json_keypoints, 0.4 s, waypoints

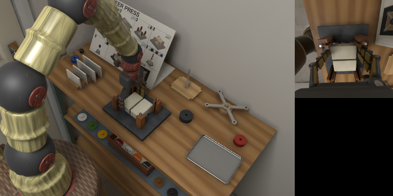R 512 99 64, 0 0 -100, 100 2 0, 101. Base. Camera -51 -472 1081, 47 41 -78, 68 -73 3
{"arm": {"points": [512.9, 99.3, 184.3, 452.2, 97.7, 64.6, 572.7, 99.9, 64.1]}, "base": [0.0, 0.0, 0.000]}

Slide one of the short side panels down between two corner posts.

{"arm": {"points": [509.4, 111.0, 260.5, 468.3, 109.6, 140.7, 549.4, 111.2, 140.3]}}
